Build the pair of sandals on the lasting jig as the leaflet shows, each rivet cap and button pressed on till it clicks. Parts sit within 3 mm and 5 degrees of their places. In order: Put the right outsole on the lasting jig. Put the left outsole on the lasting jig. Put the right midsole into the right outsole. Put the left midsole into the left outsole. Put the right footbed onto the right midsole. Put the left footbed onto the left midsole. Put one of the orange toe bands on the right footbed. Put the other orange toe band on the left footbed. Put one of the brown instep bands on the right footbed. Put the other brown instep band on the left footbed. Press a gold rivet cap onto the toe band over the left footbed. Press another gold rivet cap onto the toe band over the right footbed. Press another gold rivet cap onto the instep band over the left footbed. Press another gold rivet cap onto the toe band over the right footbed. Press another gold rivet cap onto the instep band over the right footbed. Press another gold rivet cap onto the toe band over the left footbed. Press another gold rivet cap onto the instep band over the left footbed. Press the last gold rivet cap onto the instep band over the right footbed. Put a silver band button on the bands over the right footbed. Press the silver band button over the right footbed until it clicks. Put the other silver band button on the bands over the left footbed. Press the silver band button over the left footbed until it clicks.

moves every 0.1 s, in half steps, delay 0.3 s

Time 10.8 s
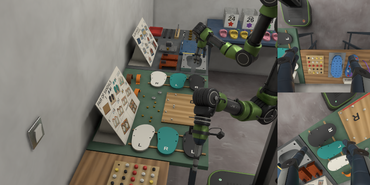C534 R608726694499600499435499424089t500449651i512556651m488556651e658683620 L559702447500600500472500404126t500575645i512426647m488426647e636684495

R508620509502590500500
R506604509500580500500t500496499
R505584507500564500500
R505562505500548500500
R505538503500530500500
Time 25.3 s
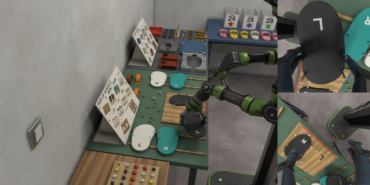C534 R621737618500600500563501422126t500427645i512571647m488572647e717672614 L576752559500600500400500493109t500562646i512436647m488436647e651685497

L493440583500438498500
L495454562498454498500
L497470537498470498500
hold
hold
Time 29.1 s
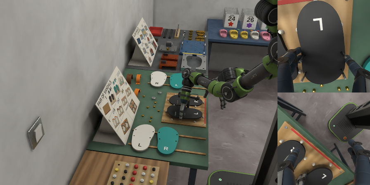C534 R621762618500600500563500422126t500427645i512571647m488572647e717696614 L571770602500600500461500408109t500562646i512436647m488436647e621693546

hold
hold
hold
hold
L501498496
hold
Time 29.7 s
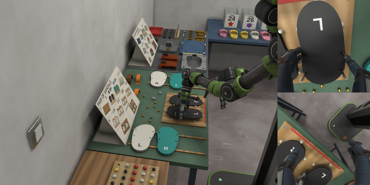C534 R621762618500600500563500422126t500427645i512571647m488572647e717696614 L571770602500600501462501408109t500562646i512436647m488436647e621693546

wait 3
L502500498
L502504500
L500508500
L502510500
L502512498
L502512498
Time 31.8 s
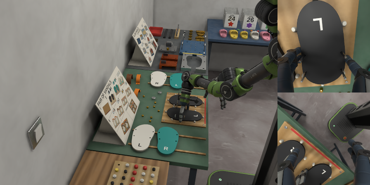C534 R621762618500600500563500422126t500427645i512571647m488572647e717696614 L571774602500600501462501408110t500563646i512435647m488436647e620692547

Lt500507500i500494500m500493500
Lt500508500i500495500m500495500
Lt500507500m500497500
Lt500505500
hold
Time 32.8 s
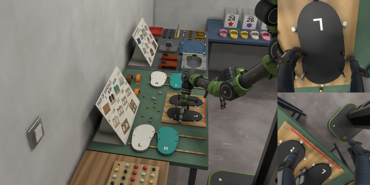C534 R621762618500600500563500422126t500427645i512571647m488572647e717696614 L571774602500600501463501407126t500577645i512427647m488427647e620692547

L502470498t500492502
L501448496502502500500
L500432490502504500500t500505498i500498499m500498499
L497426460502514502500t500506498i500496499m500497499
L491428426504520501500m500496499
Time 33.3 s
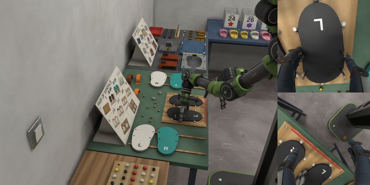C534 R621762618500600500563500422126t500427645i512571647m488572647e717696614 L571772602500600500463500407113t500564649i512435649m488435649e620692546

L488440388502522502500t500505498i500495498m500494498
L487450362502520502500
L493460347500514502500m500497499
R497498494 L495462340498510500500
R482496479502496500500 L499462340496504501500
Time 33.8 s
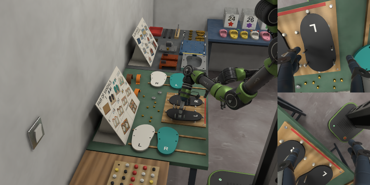C534 R621762618500600500563500422126t500427645i512571647m488572647e717696614 L569758591500600503453503412124t500571647i512430648m488430648e627702531

R460494458502490500500 L501460339
R433492435500484500500 L504460341496498499500
R414490418500480500500 L504458341496496499500
R401490404500476500500 L504458341
R394488395500474500500 L506458340496494501500
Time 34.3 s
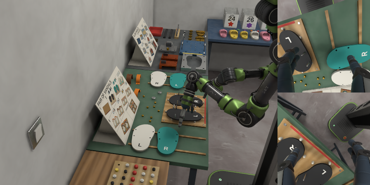C534 R617761615500600501565501424126t500427645i512571647m488572647e712699617 L567750560499600503449502414126t500572646i512429647m488428647e637708511

R391488390500474500500 L506458340
R388488388500474500500 L508458342496494501500
R389492390500474500500 L506458342
R389496390498474500500 L508458342498496500500
R389502390498474500500 L506458342498496500500
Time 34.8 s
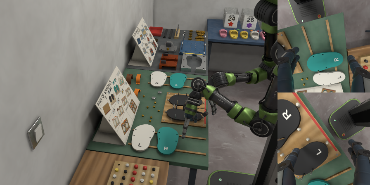C534 R599760598500600501576501434126t500427645i512571647m488572647e693706618 L567743531500600502451501413126t500572646i512429647m488428647e646709501

R389506392498474500500 L506458342
R387512392498472500500 L506458342496496501500
R389514394498474500500 L508458342
R389516394498474500500 L506458344496496501500
R392516398498474502500 L507458346
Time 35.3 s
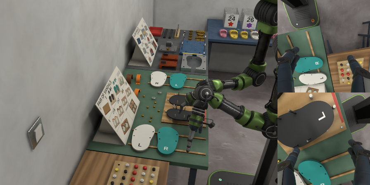C534 R576760577500600501586500449126t500427645i512571647m488572647e667709607 L568734500500600502453502412126t500572646i512428647m488428647e655709499

R402516406498476502500 L505460359498496500500
R414514418498480502500 L506466375
R433512435498484502500 L504472400
R451508452498488502500 L505478424
R470504471 L504484455
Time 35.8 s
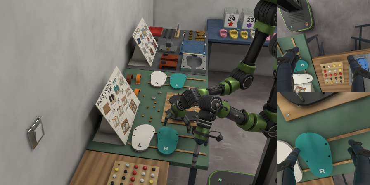C534 R551764555501600501594500467126t500427645i512571647m488572647e640703591 L568726467500600501456501410126t500572646i512428647m488428647e650709501

hold
R497500496500498500500
R500498500
hold
hold
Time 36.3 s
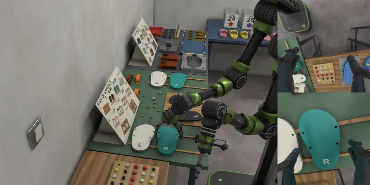C534 R543765547500600501596500473126t500427645i512571647m488572647e633699586 L568722455500600501456501410126t500572646i512428647m488428647e645709499

hold
hold
hold
R503498504 L503498506
hold
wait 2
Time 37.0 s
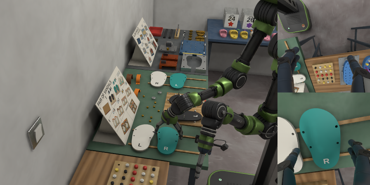C534 R543765546500600501596500473126t500427645i512571647m488572647e633699586 L568722455500600500456500410126t500572646i512428647m488428647e645709499

hold
R503520504498500500500
R503542506
R503554506
R503550504
R502532502
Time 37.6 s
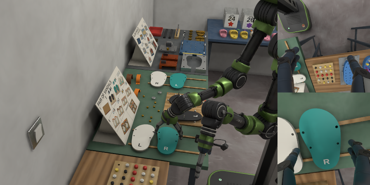C534 R543767547500600500596500473126t500427645i512571647m488572647e633699586 L568722455500600500456500410126t500572646i512428647m488428647e646709499

R502516502
hold
hold
hold
hold
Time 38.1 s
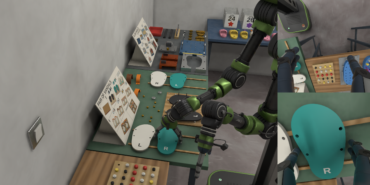C534 R543775547500600500596500473126t500427645i512571647m488572647e632698586 L568722455500600500456500410126t500572646i512428647m488428647e646709499

hold
Rt500506500i500495500m500495500
hold
Rt500506500m500495500
Rt500505500i500496500m500495500
Rt500506500i500496500m500495500
Rt500501500i500496500m500499500
Rt500506502i500497501m500497501
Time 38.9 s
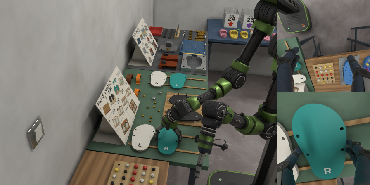C534 R543775547500600500596500473114t500434645i512565647m488565647e632698586 L568722455500600500456500410126t500572646i512428647m488428647e646709499

Rt500516503i500490502m500488502
Rt500527503i500482503m500480503
Rt500528502i500478503m500478503
Rt500528501i500477502m500476502
Rt500527501
hold
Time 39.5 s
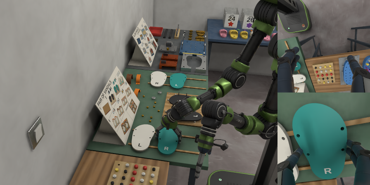C534 R543775547500600500596500473110t500437646i512565647m488564647e632698586 L568722455500600500456500410126t500572646i512428647m488428647e646709499

Ri500477503
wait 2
R502478502 Lt500492500i500509500m500508500
R505458505498506502500 Lt500489500i500512500m500512500
R516436521498524502500 Lt500489500i500512500
R530428541499546504500 Lt500490499i500511499m500510499
R544432565497572507500 Lt500490500i500511500m500511500
R555444581497592507500 Lt500490500i500512500m500511500
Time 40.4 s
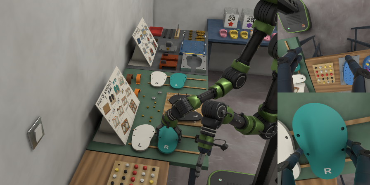C534 R543771547500600500596500472109t500438645i512564647m488564647e633699586 L568722455500600500456500410109t500564646i512438647m488437647e646709499

R563458592494604509500 Lt500489500i500513500m500512500
R564468596492610512500 Lt500489500i500512500m500511500
R566476598490610512500 L502498502t500489500i500512500m500512500
R566480598486610515500 Lt500489500i500512500m500512500
R566486596483610517500 Lt500489500i500512500m500512500
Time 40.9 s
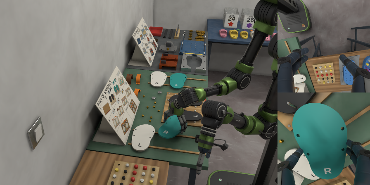C534 R554759563493600498562503422109t500438645i512564647m488564647e643704593 L568722455500600500456500410075t500547646i512457646m488454647e646709499

R564490594477608520500 Lt500488500i500512500m500512500
R561494591472606523500 Lt500488500i500512500m500512500
R560498587468604526500 Lt500487500i500511500m500512500
R555502577464602527500 Lt500494500i500505500m500506500
R551504568460600526500 Lt500494500i500504500m500506500
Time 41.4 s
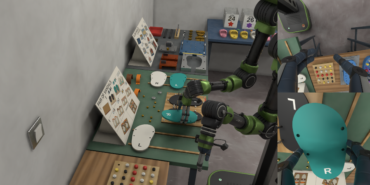C534 R566756581477597494493493401109t500438645i512564647m488564647e656708602 L568722455500600500456500410041t500531646i512473647m488471647e645709499

R545506557457600522500 Lt500496498m500503499
R539506546455598518500 Lt500491497i500507498m500507498
R533506537453598512500 Lt500497499i500502499m500502499
R529506527452598507500 Lt500494499i500504499m500505499
R524506522453598500500 Lt500503502i500498501m500499501
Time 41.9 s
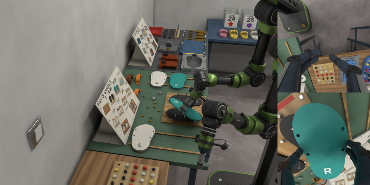C534 R574757593457590492440465428109t500438645i512564647m488564647e669709608 L568722455500600500456500410024t500521645i512480647m488480646e645709499

R521506516452598494500
R515504518453598490500
R512504520455600486500
R507506527458600481500 Lm500499500
R504506534459598477500
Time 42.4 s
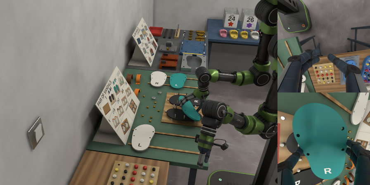C534 R579758598450586496414450494109t500438645i512564647m488564647e677709610 L568722455500600500456500410020t500519646i512482646m488482646e645709499

R500504543460598473500
R495500554462598470500
R492494567466600468500
R492490577469600465500
R490490589475602464500
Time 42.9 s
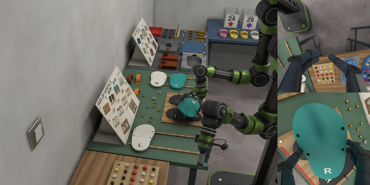C534 R580759604462592501429470563109t500438645i512564647m488564647e675709608 L568722455500600500456500410022t500520646i512481646m488481646e645709499

R489492596479600463500
R488502594484594466500
R489512585489584472500
R490522569494568477500
R494526554497552482500
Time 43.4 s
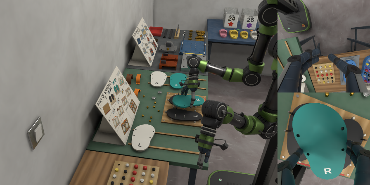C534 R578758620486599501484497599109t500438645i512564647m488564647e666709610 L568722455500600500456500410022t500520646i512481646m488481646e645709499

R496520533500532490500
hold
hold
hold
hold
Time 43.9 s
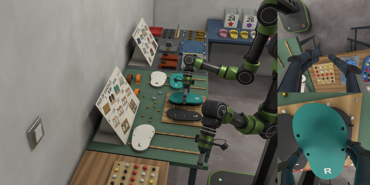C534 R577763632500600499524501597109t500438645i512564647m488564647e660709613 L568722456500600500456500410022t500520646i512481646m488481646e646709499

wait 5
L502500498
R500500498500502500500
hold
L502498500
R502498500
hold
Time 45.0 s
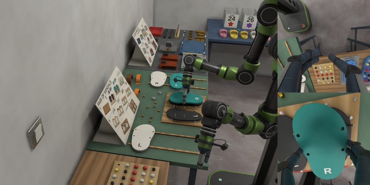C534 R577763632500600500526500597109t500438645i512564647m488564647e660709613 L568722455500600500456500410022t500520646i512481646m488481646e645709499

R503498504
R506498523500498500500
R510500543
R511502551
R511504547
R508504531
hold
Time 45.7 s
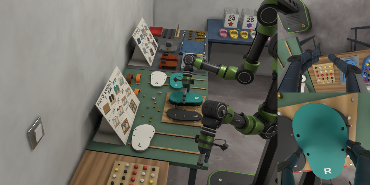C534 R577763635500600500525500597109t500438645i512564647m488564647e659708614 L568722455500600500456500410022t500520646i512481646m488481646e645709499

hold
hold
hold
R500502500500500502500
R500506500
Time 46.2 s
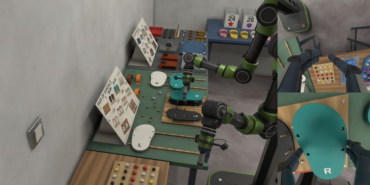C534 R579764641500600500525500597109t500438645i512564647m488564647e658708615 L568722455500600500456500410022t500520646i512481646m488481646e645709499

R500510500
R500512500500500502500
R500514500
R502514500
R502514500
R502514500
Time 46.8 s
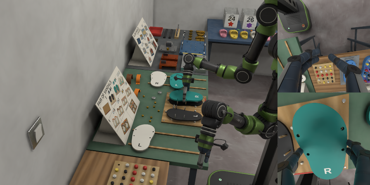C534 R578765641500600500525500597109t500438645i512564647m488564647e658708615 L568722455500600500456500410022t500520646i512481646m488481646e645709499

R502514500
R502514500
R502514500
R502514500
R502514500
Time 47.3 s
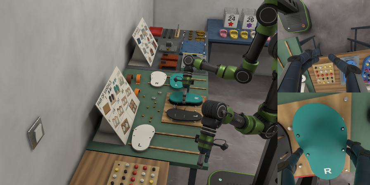C534 R578768641499600500525500597109t500438645i512564647m488564647e658708615 L568722455500600500456500410022t500520646i512481646m488481646e645709499

R502514500
R502512500
hold
hold
hold
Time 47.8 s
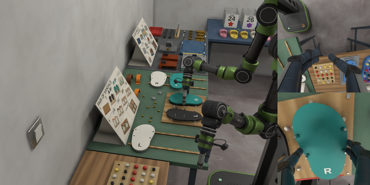C534 R578771641499600500525500597109t500438645i512564647m488564647e658708615 L568722455500600500456500410022t500520646i512481646m488481646e645709499

Rt500520502i500482503m500482503
Rt500506501i500494501m500494501
Rt500499500i500501500m500501500
Rt500498500i500502500m500502500
Rt500497500i500503500m500503500
Rt500496500i500504500m500504500
Rt500492500i500506500m500506500
Ri500503500m500504500
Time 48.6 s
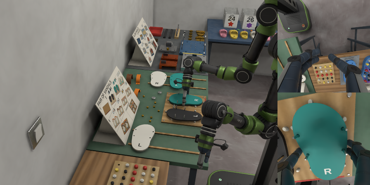C534 R578772641499600500525500597114t500435645i512567646m488566646e658708615 L568722455500600500456500410022t500520646i512481646m488481646e645709499

Rt500496500
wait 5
R502496500
R502482500
R500464502
R499444506500506500500
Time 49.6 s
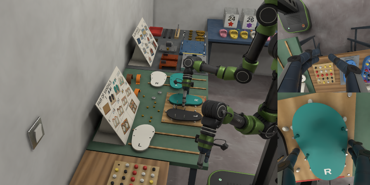C534 R578772641499600500525500597126t500427645i512571646m488572646e658708615 L568722455500600500456500410022t500520646i512481646m488481646e645709499

R499430514500516500500
R496432543498538500500
R493446574498562498500
R491468605498582498500
R488490622500594498500
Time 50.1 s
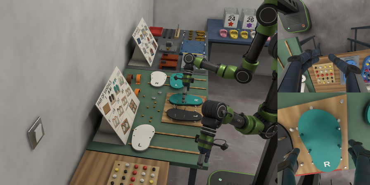C534 R578762643499600500533500595126t500427645i512571646m488572646e658708615 L568722455500600500456500410022t500520646i512481646m488481646e645709499

R489506630500600500500
R488514634502602500500
R490518636502602500500
R490518636502602500500
R490518634502600500500
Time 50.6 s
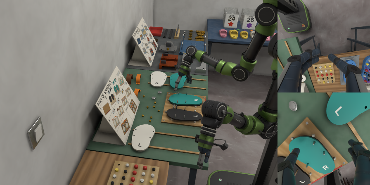C534 R576760666500600499582501558126t500427645i512571646m488572646e655707621 L568722455500600500456500410022t500520646i512481646m488481646e645709499

R489518632504598501500
R489518620504590501500
R491516605504578501500
R493512583502562500500
R495508562502548500500
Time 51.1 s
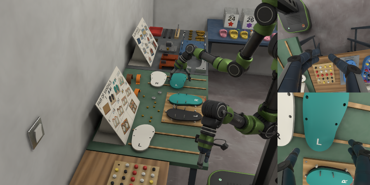C534 R574763690500600499600500500126t500427645i512571646m488572646e651705627 L568722455500600500456500410022t500520646i512481646m488481646e645709499

R497504539502530500500
hold
hold
hold
hold
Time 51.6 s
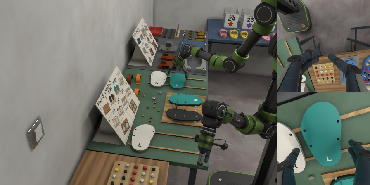C534 R572765705500600499593500463126t500427645i512571646m488572646e646702635 L568722455500600500456500410022t500520646i512481646m488481646e645709499

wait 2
R507520503502502502500
R512540508
R512552508
R507548505
R504532501
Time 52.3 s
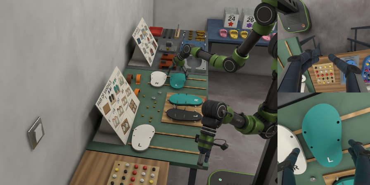C534 R573766705500600500592500462126t500427645i512571646m488572646e646702635 L568722455500600500456500410022t500520646i512481646m488481646e645709499

R502518500
hold
hold
hold
hold
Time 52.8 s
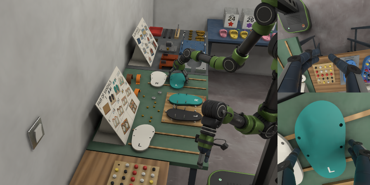C534 R574775707500600500592500461126t500427645i512571646m488572646e646702636 L568722455500600500456500410022t500520646i512481646m488481646e645709499

hold
Rt500506500i500494500m500494500
hold
Rt500506500i500495500m500494500
Rt500506500i500495500m500494500
Rt500506500i500495500m500494500
Rt500501500i500495500m500499500
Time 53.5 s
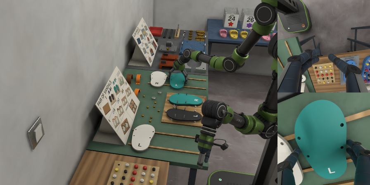C534 R574775707500600501592501461116t500433645i512565647m488566646e646702636 L568722455500600500456500410022t500520646i512481646m488481646e645709499

Rt500510503i500493502m500493502
Rt500521503i500486503m500485503
Rt500531503i500480503m500478503
Rt500529502i500478503m500478503
Ri500477502m500476502
hold
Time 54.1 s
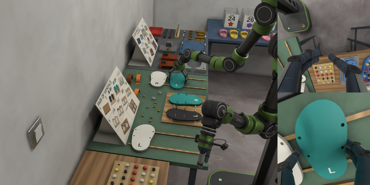C534 R574775707500600501592501461111t500436645i512563647m488564646e646702636 L568722455500600500456500410022t500520646i512481646m488481646e645709499

hold
R502478500
R503458495500498500500
R503438473500488500500
R504430442500474500500
R503434404500456498500
R503444373498440498500
